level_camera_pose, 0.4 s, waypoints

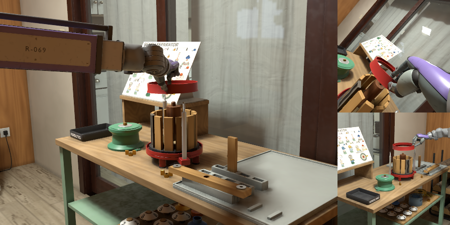R -14 166 1272, 15 82 55, 16 -57 81, 2, tips 14 39 122, 24 58 122, 3 54 123, -8 29 63, -17 31 57. Base. Camera 456, 0 20 98, 100 2 0
R496542568515582555516443581002t500500500i500500500m500500500r500500500l500500500 B500500500

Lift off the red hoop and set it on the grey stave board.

R498541567516582555516443580000t503521491i498490497m502488493l501500500
